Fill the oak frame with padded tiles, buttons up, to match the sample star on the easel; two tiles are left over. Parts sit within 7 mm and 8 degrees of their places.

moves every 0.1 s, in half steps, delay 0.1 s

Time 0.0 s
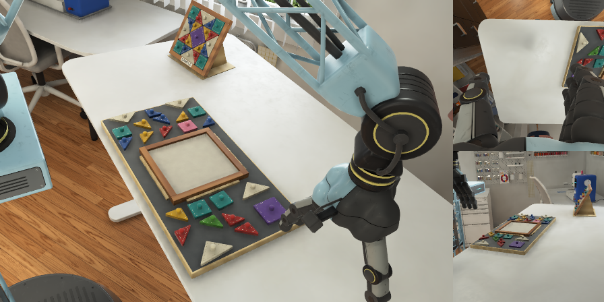C540 R558627349499600500450500586152t500408676i530590678m500590678r470590678e460502376

hold
B495500500
B482500500
B468500500
B461500500
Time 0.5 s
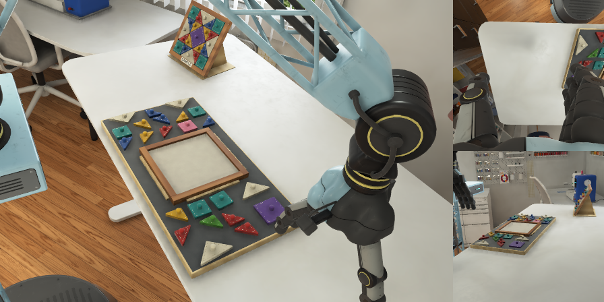C540 R554628346499600500450499586152t500408676i530590678m500590678r470590678e458502374

B465500500
B478500500
hold
hold
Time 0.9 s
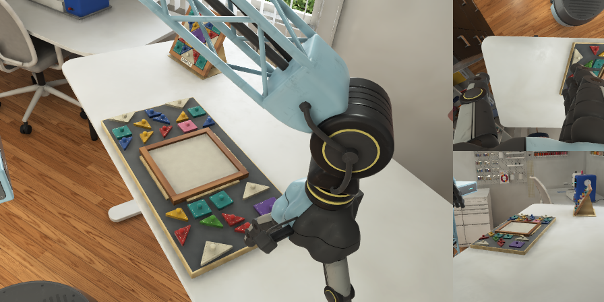C540 R542627340500600500450500586152t500408676i530590678m500590678r470590678e445502367

hold
hold
hold
hold
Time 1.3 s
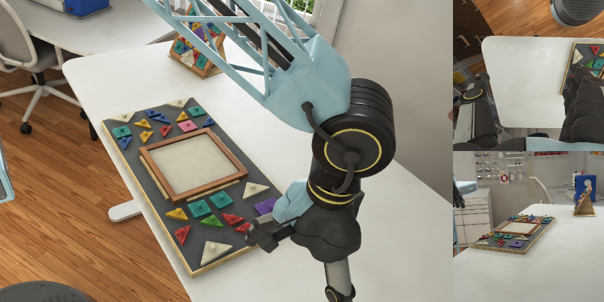C540 R543627340499600500450500586152t500408676i530590678m500590678r470590678e445502367

hold
hold
hold
Ri500506497r500506497
Ri500517492r500517492
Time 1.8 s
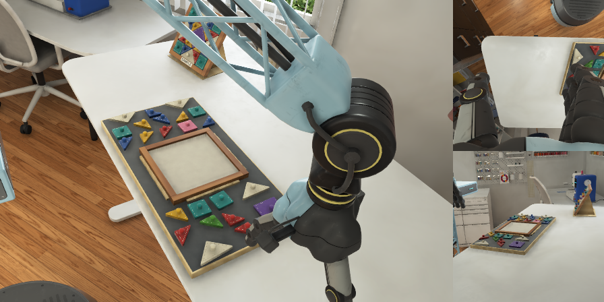C540 R543627340499600500450500586152t500408676i530591678m500590678r470591678e446502367

Ri500524487r500524487
Ri500526483r500526483
Ri500518486r500518486
Ri500511491r500511491
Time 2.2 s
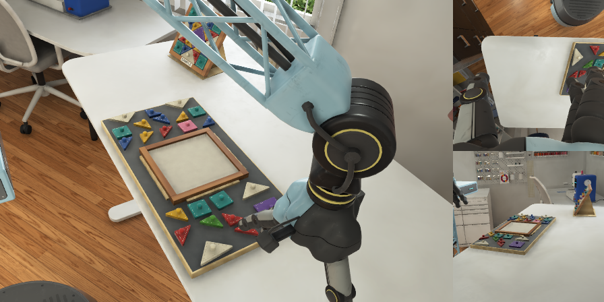C540 R543627340499600500450500586152t500407676i530620661m500590678r470620661e446502367

hold
hold
R493508514500498500500t500502500m500499500
R483514528500494500500t500505500m500495500
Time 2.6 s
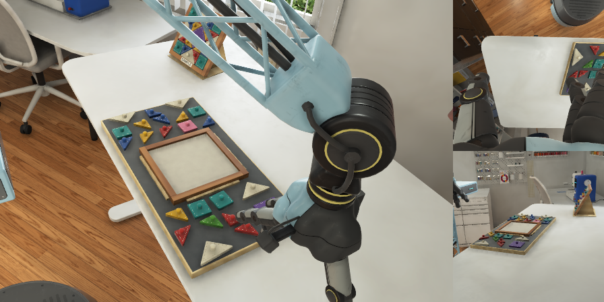C540 R543628341499600500449499586152t500408676i530625656m500590678r470625656e445502367

R479516533500494500500t500508500m500492500
R482516532500494500500t500510500m500490500
R482520532501494503500t500510499m500490499
R482520532501494503500t500509499m500490499
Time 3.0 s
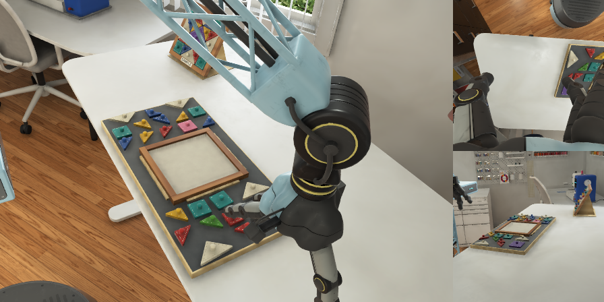C540 R538632348499600500445499584135t500419676i530625656m500577678r470625656e444500370

R482518532502494501500t500507500m500490500
R479518533502494501500t500506500m500490500
R482518532500494500500t500507500m500490500
R482518532500494500500t500507500m500489500
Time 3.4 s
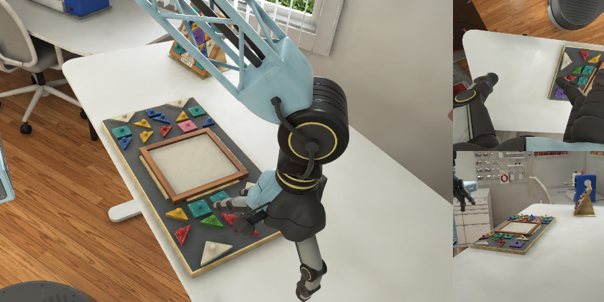C540 R535635354498600501442498581117t500426676i530625656m500566678r470625656e443499371

R482518532502492501500t500508500m500489500
R482520532502492501500t500508500m500489500
R483520530500494500500t500509500m500489500
R483520530500494500500t500509499m500489500
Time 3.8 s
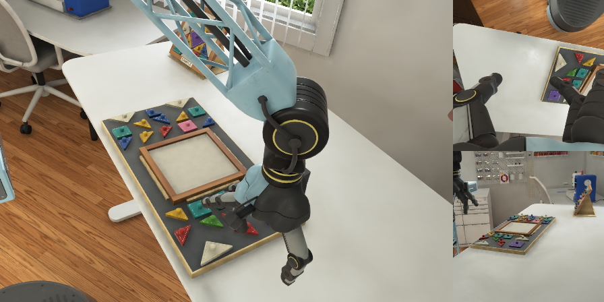C540 R531640361498600501437498578095t500435676i530625656m500553678r470625656e442498373

R480520531501492503500t500509499m500488500
R482522532501492503500t500509500m500488500
R484522532502492501500t500509500m500488500
R482522532500492500500t500510500m500489500
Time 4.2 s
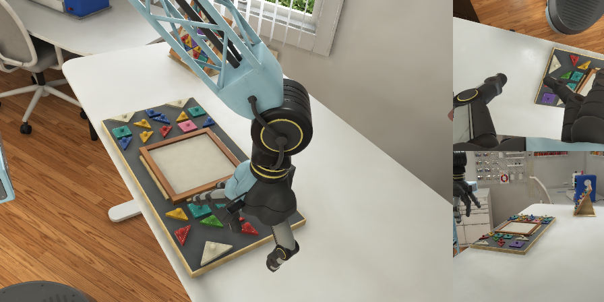C540 R527645369497600502433497574067t500446676i530625656m500537678r470625656e443498375

R483522528500492500500t500511500m500489500
R483522528502492501500t500511500m500489500
R483522528502492501500t500512500m500494500
R483524530500492500500t500512500m500495500
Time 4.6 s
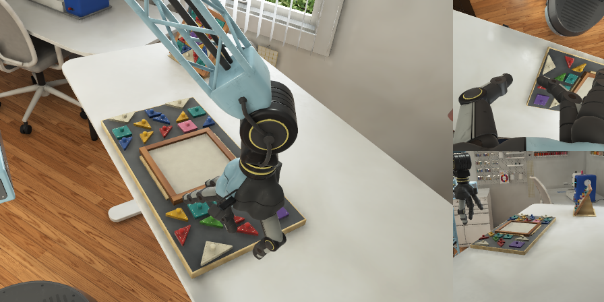C540 R523649374497600502429496570045t500457676i530625656m500525678r470625656e443498376

R484524530500490500500t500512500m500496500
R485526529502490501500t500512500
R484524526502492501500t500512500
R484526526500490500500t500506498i500497502m500489496r500497502
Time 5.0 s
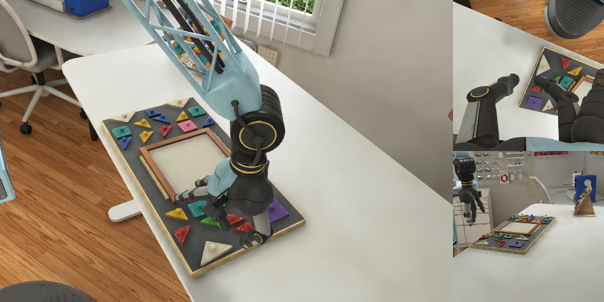C540 R520655381496600502424496564025t500473676i530625656m500521678r470625656e445499377

R483526528500490500500t500501500i500499500m500499500r500499500
R486528527502490501500t500502500m500502501
R485530524501490503500t500505499i500500501m500495499r500500501
R485530524499488502500t500514495i500498502m500480491r500498502
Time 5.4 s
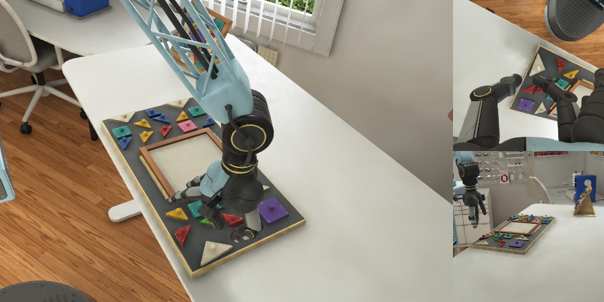C540 R516662387495600502419495558018t500476675i530624657m500518677r470624657e448501378

R488530526500488500500t500501501i500501500m500503501r500501500
R487530523502488501500t500497502
R489532519502488501500
R489532517500488500500
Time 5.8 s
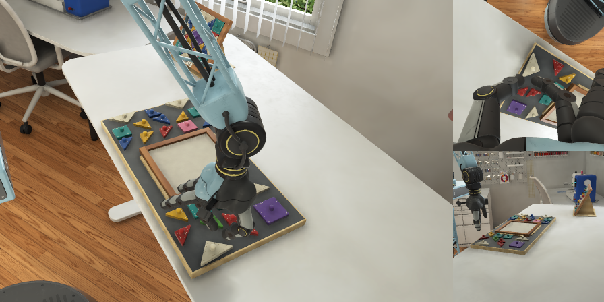C540 R514668391495600502414494551015t500479675i530625657m500518678r470625657e451503379

R490530515500488500500
R493530514503488499500
R494532511502488501500
R495532507500490500500
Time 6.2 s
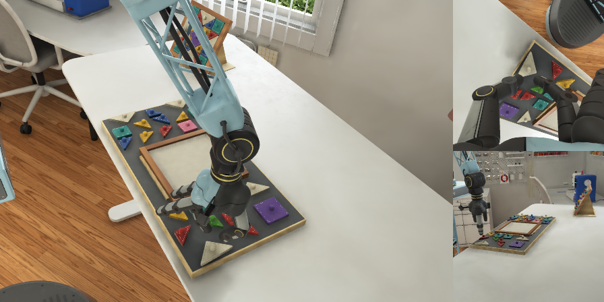C540 R512675395494600502409494542019t500478676i530625657m500520678r470625657e456507379

R495534507
R496532505
R499520502
R500508500
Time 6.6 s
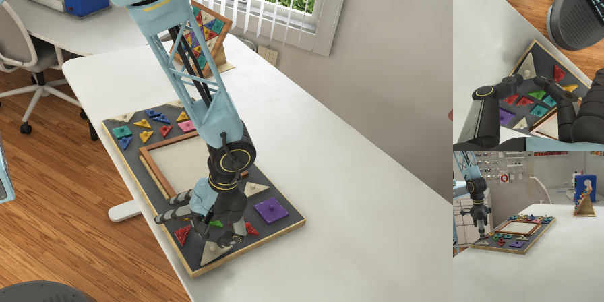C540 R511682396494600502409494540019t500478676i530625657m500520678r470625657e461511380

hold
hold
R498518499
R497534497e522520504
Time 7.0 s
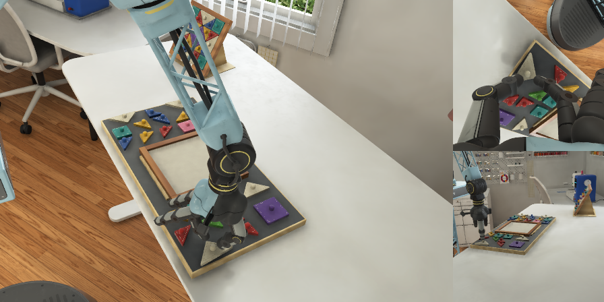C540 R511683396495600502409494540019t500478676i530625657m500520678r470625657e462512380

R499530497e520518503
R498516499e510510502
Re504504501
R500502500
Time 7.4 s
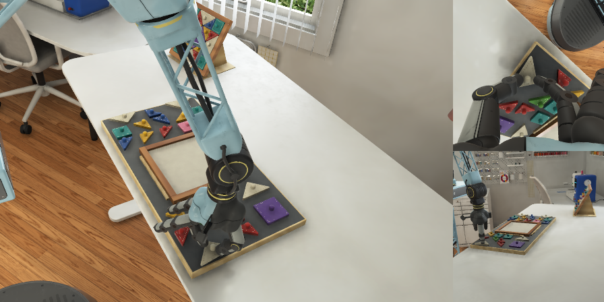C540 R511688395495600502409494540019t500478676i530625657m500520678r470625657e464515380

hold
hold
hold
hold
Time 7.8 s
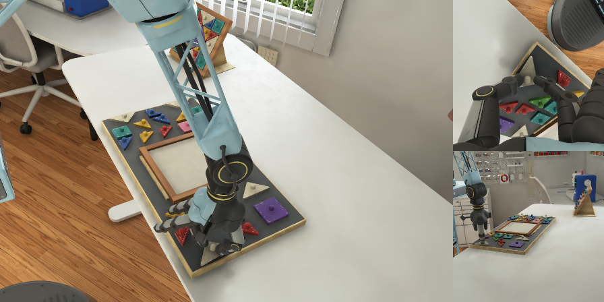C540 R511688395495600502409494540019t500478676i530625657m500520678r470625657e464515380

hold
Rt500501501m500497500
Rt500504500m500495500
Rt500505500m500494500
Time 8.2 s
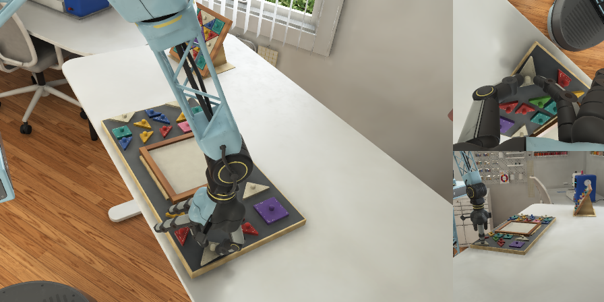C540 R511688395495600502409495540017t500479676i530625657m500519678r470625657e464515380

Rt500505500m500494500
Rt500505500m500494500
Rt500501500m500497499
Rt500502499i500497503m500495498r500497503
Ri500495504m500495497r500495504
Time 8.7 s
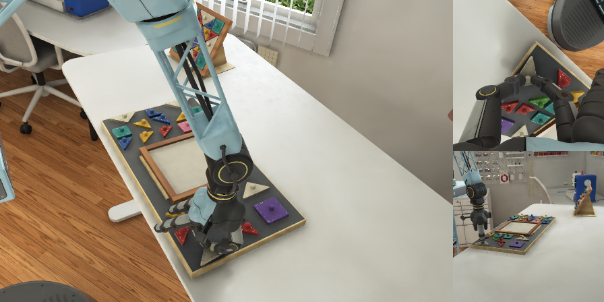C540 R511688395495600502409495540008t500482676i530625657m500514679r470625657e464515380

R499498502t500504499i500494505m500494498r500494505
R499484502i500495504r500495504
R497468503502506501500i500493505r500493505
R491458512502518501500
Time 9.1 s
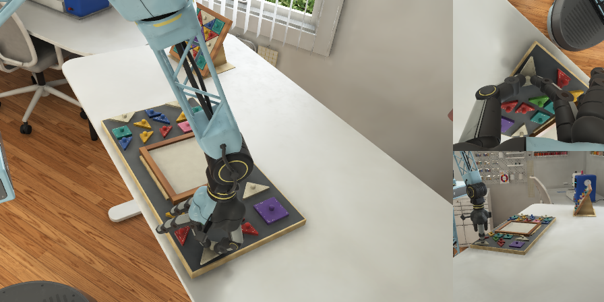C540 R511686395495600502409494540008t500482676i530619662m500514678r470619662e464514380

R487460523500528500500i500494504r500494504
R482470538500534500500
R476480547500536500500
R474490548499536502500e484484549
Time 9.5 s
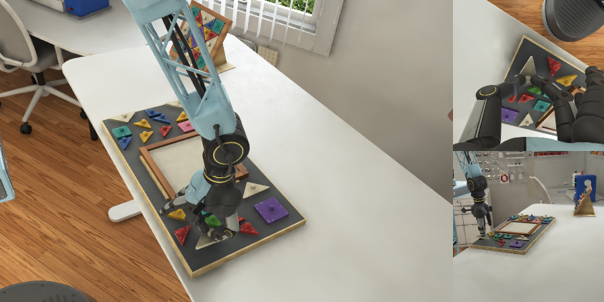C540 R508678400496600504418494557008t500483676i530612667m500514679r470612667e457507384

R473494550501534503500e488488549
R472498552502534501500e490488545
R475498550500536500500e490490543
R473500550500536500500e488492545
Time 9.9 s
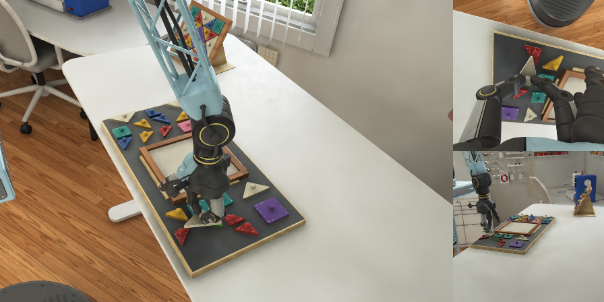C540 R502677412496600505439494579008t500483676i530611667m500514679r470611667e454504397

R475500550500534500500
R472500552502534501500
R472500552502534501500
R473500550500534500500
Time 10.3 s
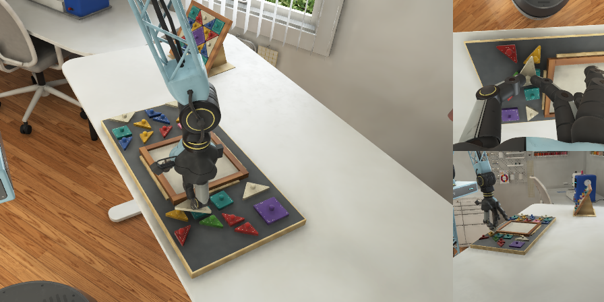C540 R496677424498600506462494592008t500483676i530611667m500514679r470611667e451502407

R473498550500536500500
R472498552502536501500
R473500550502534501500
R473500550500534500500
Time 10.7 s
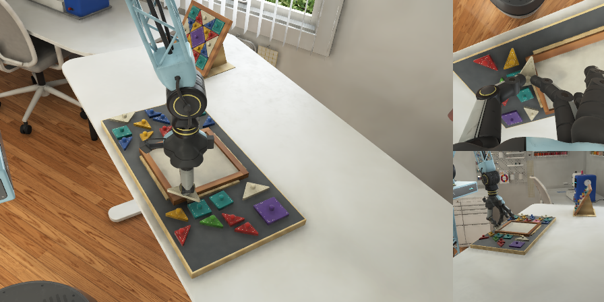C540 R491677433499600506485494599008t500483676i530611667m500514679r470611667e448501414

R472500552500536500500
R472500552500536500500
R473500550502534501500
R472502552502534501500
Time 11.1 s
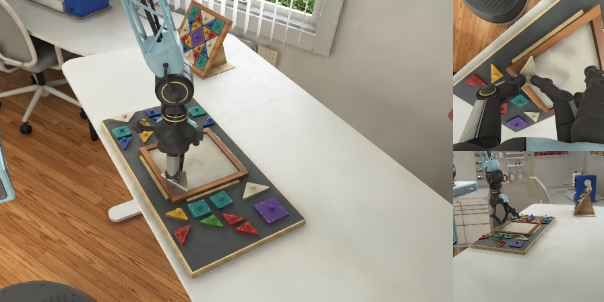C540 R485677446502600506516494599008t500483676i530611667m500514679r470611667e442500428

R473502550499534502500
R473504550499534502500
R477510545500530500500
R486518527500520500500
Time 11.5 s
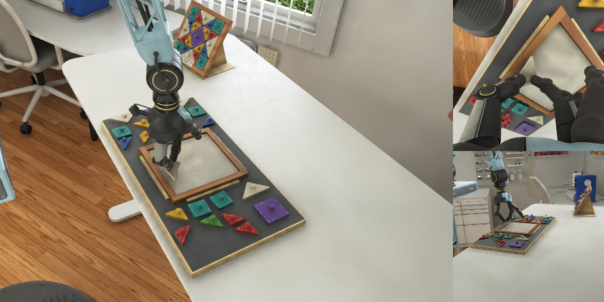C540 R479677455502600506538494592008t500483676i530611667m500514679r470611667e438500436

R494522511500510500500
R499514504
hold
R500500500
